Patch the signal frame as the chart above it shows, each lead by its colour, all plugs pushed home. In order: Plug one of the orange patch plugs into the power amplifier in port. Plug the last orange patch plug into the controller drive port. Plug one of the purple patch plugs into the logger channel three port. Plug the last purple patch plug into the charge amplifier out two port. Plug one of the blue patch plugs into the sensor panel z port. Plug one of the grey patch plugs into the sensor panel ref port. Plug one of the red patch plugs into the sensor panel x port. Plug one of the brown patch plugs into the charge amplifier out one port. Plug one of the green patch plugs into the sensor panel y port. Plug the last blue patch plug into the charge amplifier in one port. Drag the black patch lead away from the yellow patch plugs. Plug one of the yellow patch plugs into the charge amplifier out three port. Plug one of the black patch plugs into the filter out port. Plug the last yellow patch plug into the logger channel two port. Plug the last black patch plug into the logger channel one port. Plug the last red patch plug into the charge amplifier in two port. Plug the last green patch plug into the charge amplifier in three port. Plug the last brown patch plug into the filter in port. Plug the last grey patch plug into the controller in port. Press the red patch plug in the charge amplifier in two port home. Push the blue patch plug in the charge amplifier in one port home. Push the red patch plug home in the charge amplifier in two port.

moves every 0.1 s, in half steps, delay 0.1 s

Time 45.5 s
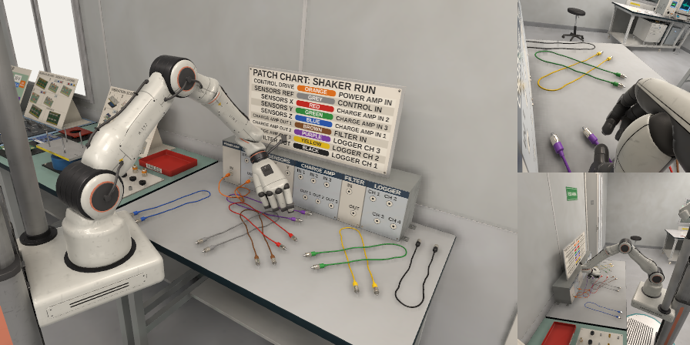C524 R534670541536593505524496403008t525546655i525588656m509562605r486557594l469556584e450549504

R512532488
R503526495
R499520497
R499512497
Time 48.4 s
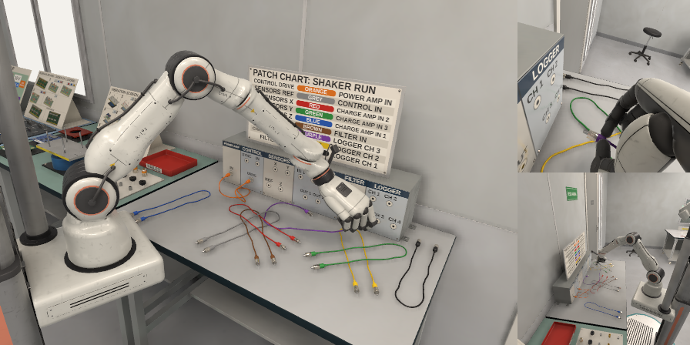C524 R584661506524593526573500432000t525554654i526581656m509564588r486561579l469560572e463541475

R540528491501480494500
R513508497
hold
R498498504t502513493i502487493
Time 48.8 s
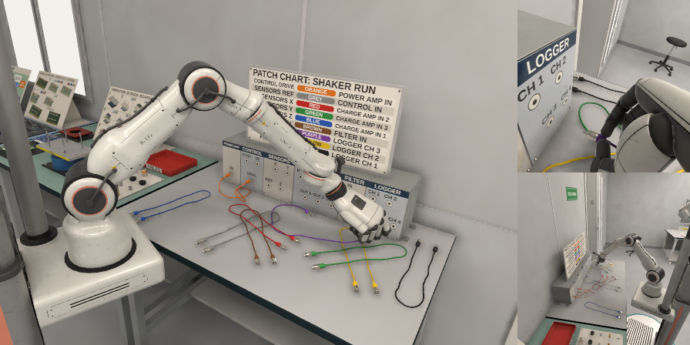C524 R591666504524593530581498441000t525554654i526581656m509564588r486561579l469560572e469546472

Rt502509496i502491496
Rt501506497i501494497
R499498502
hold
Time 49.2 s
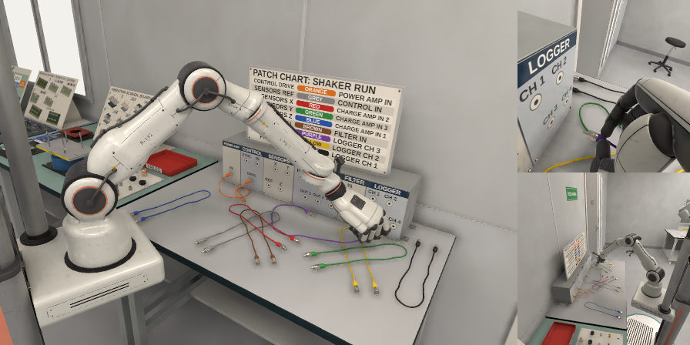C524 R591667505524592529581498441000t525553654i526581656m509564588r486561579l469560572e469547473

hold
hold
R510498516497500501500
R520498532494498504500
R523500543493498505500i501493496
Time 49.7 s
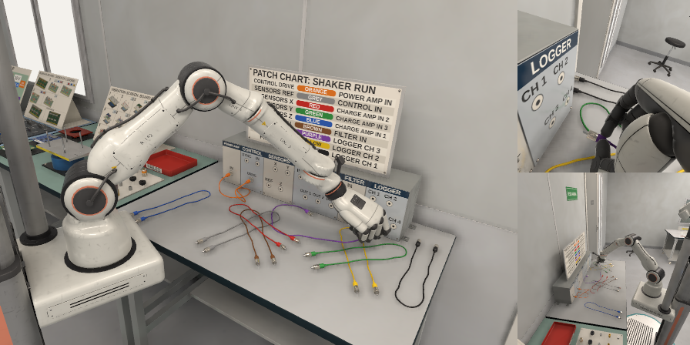C524 R593667507523593528581498441000t525553654i526581656m509564588r486561579l469560572e471549475

R523500540495498502500t502508496i502492495
R518498531497500501500t502510495i502490494
R514496522500500500500t502512494i502489494
R508496515t502510495i502490495
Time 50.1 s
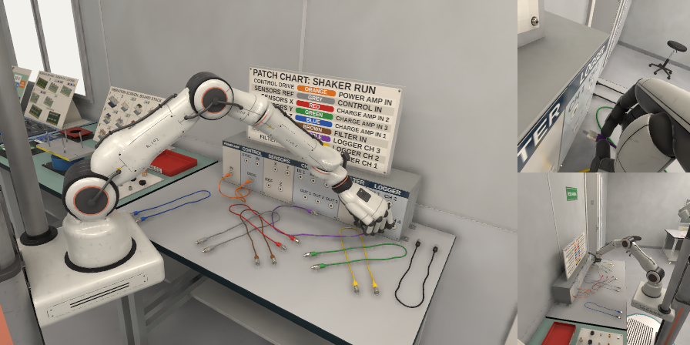C524 R598667515521595525581498442000t525553654i526581656m509564588r486561579l469560572e474555479

R505498509t502509496i502491496
R504496506t501506497i501494497
R502496505
Rt502508497i501493496
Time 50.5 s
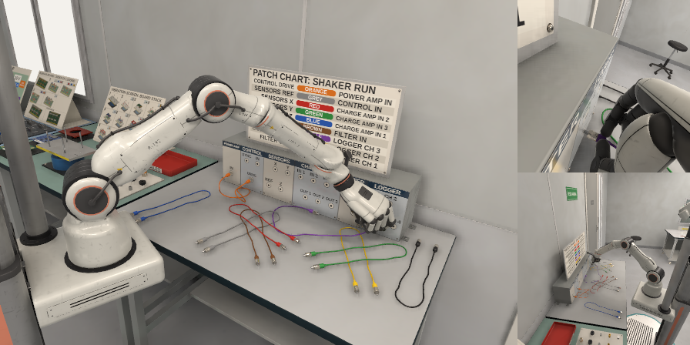C524 R599667517521594525581497442000t525553654i526581656m509564588r486561579l469560572e474556479

Rt503509496i502491495
Rt503511495i502490494
Rt503513494i503488494
R501496503t503515492i503486492
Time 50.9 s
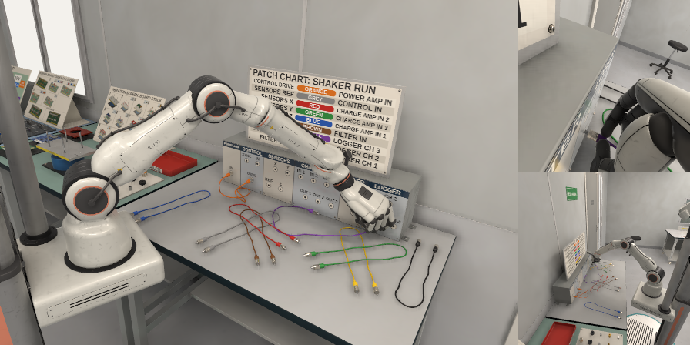C524 R599667517521594526581497442000t525553654i526581656m509564588r486561579l469560572e474556479

R502496505
Rt503516492i502484491
R501494507
hold
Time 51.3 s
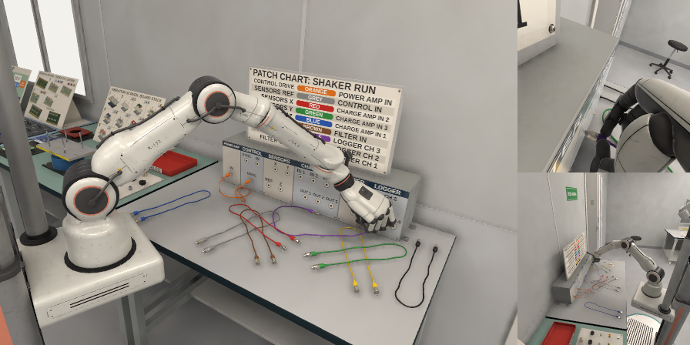C524 R599667517521594526581497442000t525554654i526581656m509564588r486561579l469560572e474556479

hold
R504494506t504518491i504482490
R506494510t504520490i504481489
R507492512t504520489i503479487
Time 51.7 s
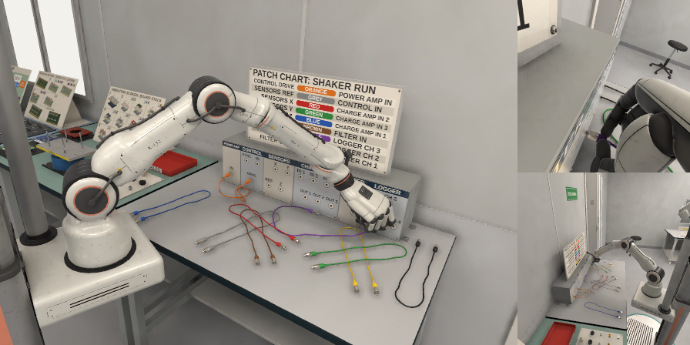C524 R600667517521594525581498442000t525554654i530582657m509564588r486561579l469560572e475557479

R503492517
R505494513t507520489
R506496514
R506496514
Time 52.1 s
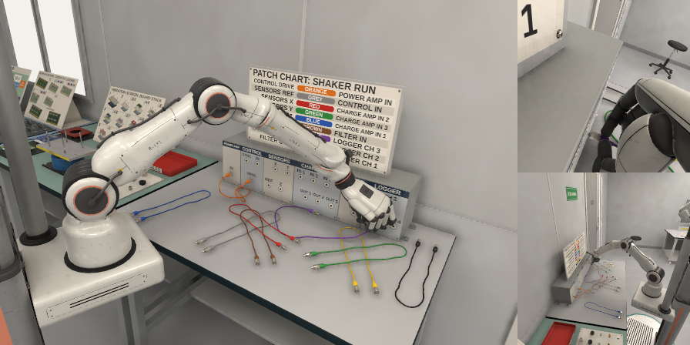C524 R600667518521594525581498442000t522554654i526581657m509564588r486561579l469560572e475558480

R505496512
hold
hold
R501498503t504510495i502489494
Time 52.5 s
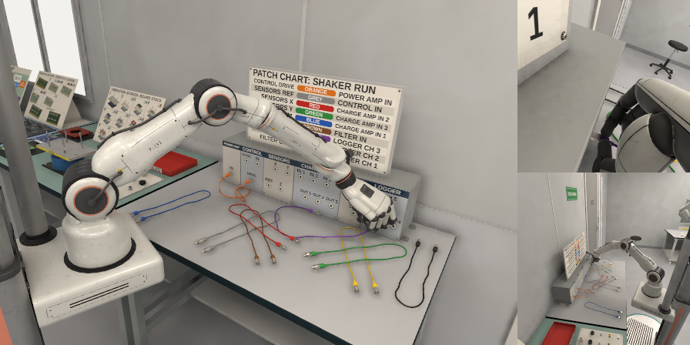C524 R601666519521594525581498442000t522554654i526581657m509564588r486561579l469560572e475558480

R497500496t500499500i500499500
Ri500501500
R496500498t500498500i500502500
Rt500498500i500503500
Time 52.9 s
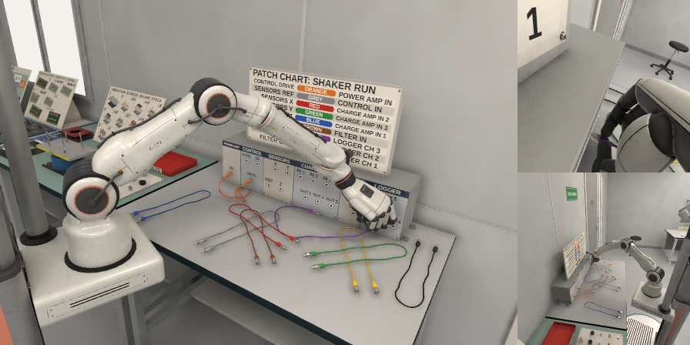C524 R601666519521594526582497442000t522553654i526583657m509564588r486561579l469560572e475557480

Rt500497500i500503500
Rt500495500i499505500m500498506r500498505l501498505
Rt501495501m500497510l500498504
Rt502496501i500501500m500498512r500497510l501497508
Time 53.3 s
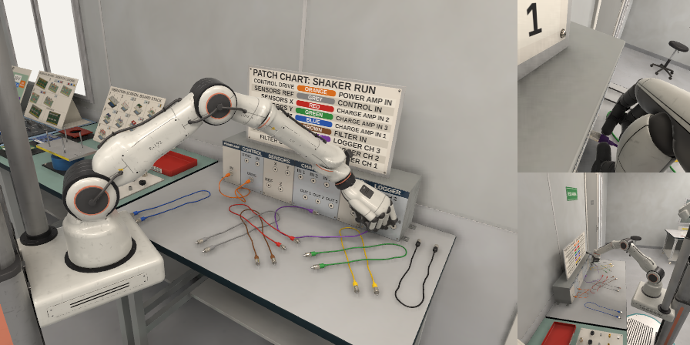C524 R600667519521594526582497442005t523548654i525588657m509562594r486559583l469558575e475557480

Rm500500509r500499506l500499505
Ri500499500m499500507r500500505l500501504
R497496496m499500503r500500503l500500502
R494494490m500500502r500500503l501500502
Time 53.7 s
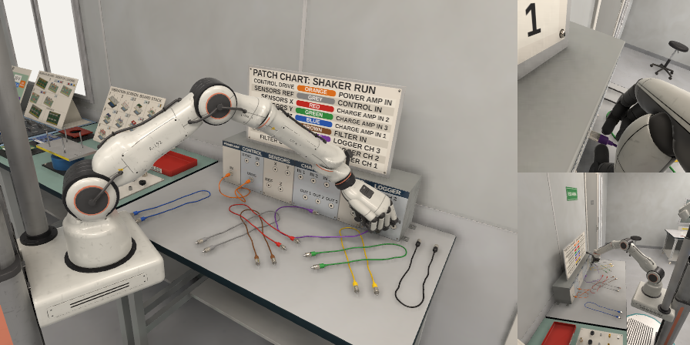C524 R600667519521594526582497442007t524546655i525587657m509561604r486559590l469558581e475557480

R490488484
R484474479m500500501r500499502l501500502
R478458478r500499502l500499502
R458454490494502499500
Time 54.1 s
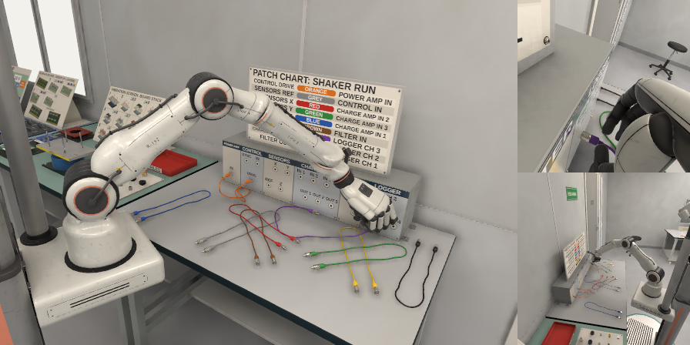C524 R597662515522594526582497442007t524546655i525587657m509561605r486557593l470557583e471551477

R435458510488506501500m500501501l500499501
R407470530486510502500l501499501
R390484537485512504500
R381496542487514505500
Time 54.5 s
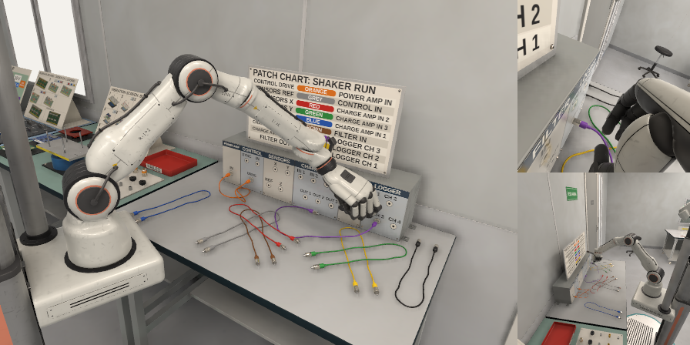C524 R582655517523596517578492438007t524546655i525587657m509562605r486557594l470555585e464544479

R379500541488514505500
R382500540491514505500
R383500542494512504500
R384500550496510504500
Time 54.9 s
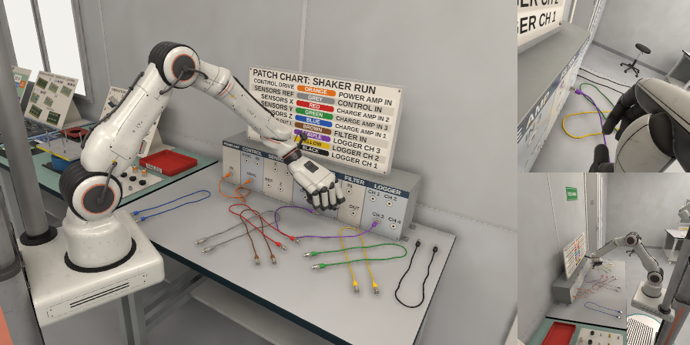C524 R557655526523597508571489431007t524546655i525587657m509562605r486557594l470555585e452537485

R388502556497508501500
R395504564503504499500
R402508572508500497500
R417524577513494497500
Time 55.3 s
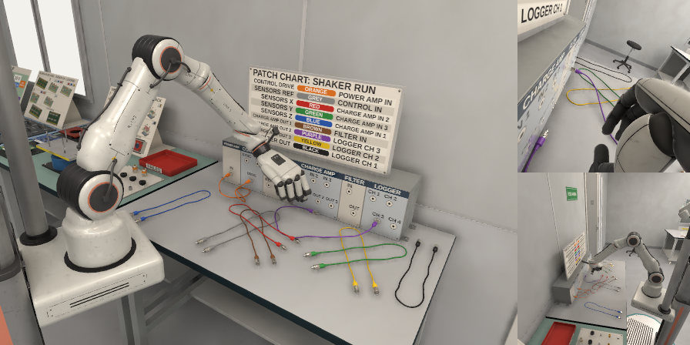C524 R531656541526596508568488428007t524546655i525587657m509562605r486557594l470555585e439534492

R430542579517490497500
R447552567519490498500
R456552552516492499500
R477530529511494501500
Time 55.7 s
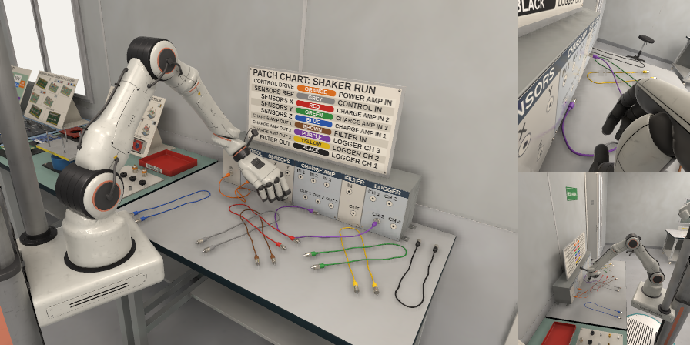C524 R520664555528594519572493431007t524546655i525587657m509562605r486557594l470555585e436536497

R491510509
R498498499
hold
hold
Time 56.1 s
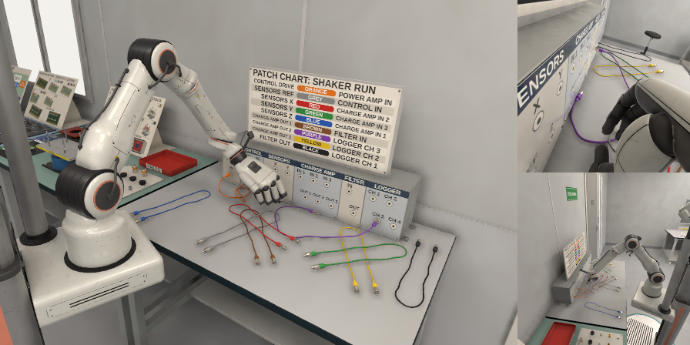C524 R518667558527593523573495432007t524546655i525587657m509562605r486557594l470555585e436537499

hold
R499498497
R500496496
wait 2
R499500497
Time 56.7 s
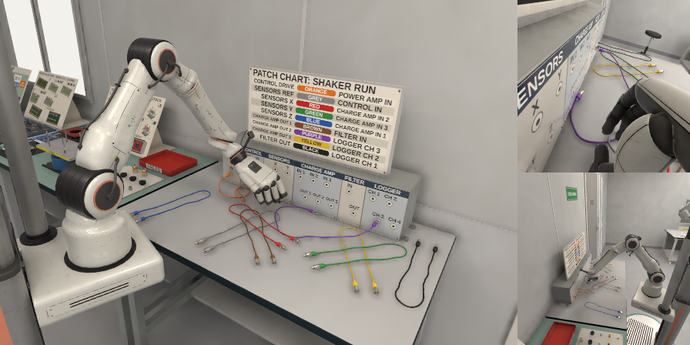C524 R518667557527593523573496432007t524546655i525587657m509562605r486557594l470555585e436537499

hold
R513508502
R538524510502500501500
R544536511502498501500
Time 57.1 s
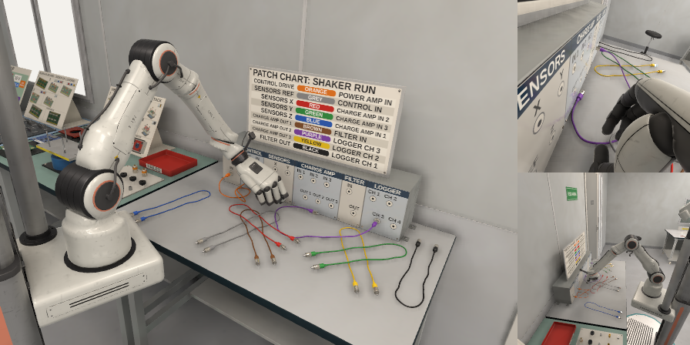C524 R522670559527594523573496432007t524546655i525587657m509562605r486557594l470555585e438539501

R529536505
R511530501
R503522499
R501516498
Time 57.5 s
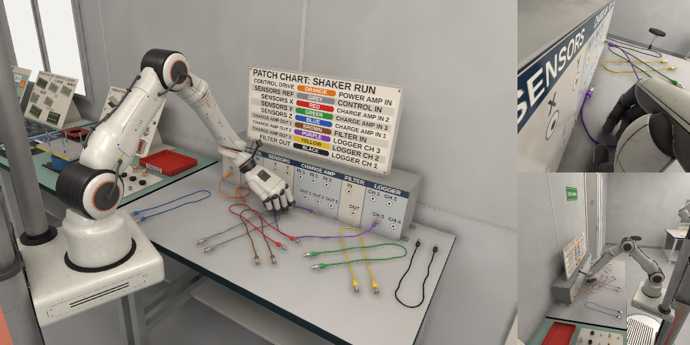C524 R526677560526594524574496432007t524546655i525587657m509562605r486557594l470555585e442544504

R499508497
R500506496
hold
hold
R499502497
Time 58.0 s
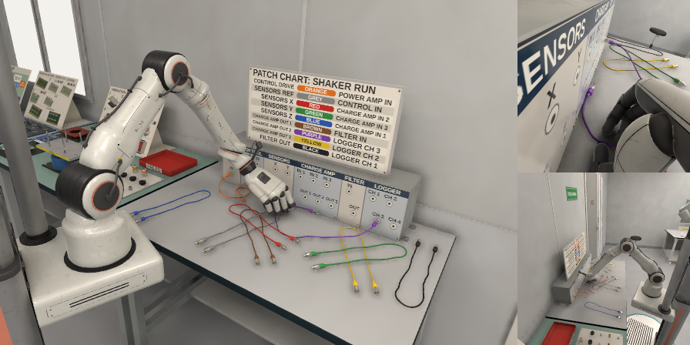C524 R526678560526593524574497432007t525547654i525587657m509562605r486557594l470555585e443545504

R499500497t499501501i500497500
Rt500504501i501495500
Ri501495500
R500500496t500504500i501494499
Rt499503500i500495500
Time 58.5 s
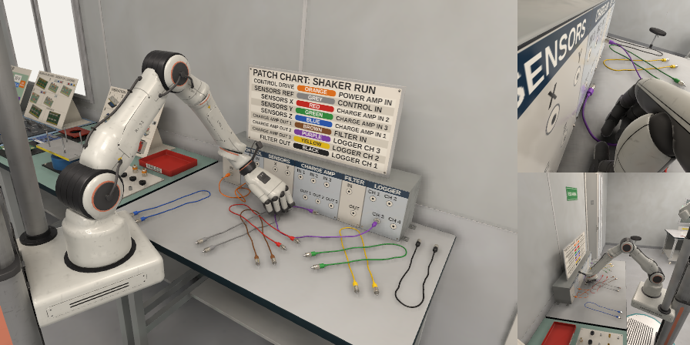C524 R526678560526593524574497432001t525550654i526583657m509562605r486557594l470555585e443545504

Ri500495500
Rt499503500i500495500
Rt500503501i501494500
Rt500503501
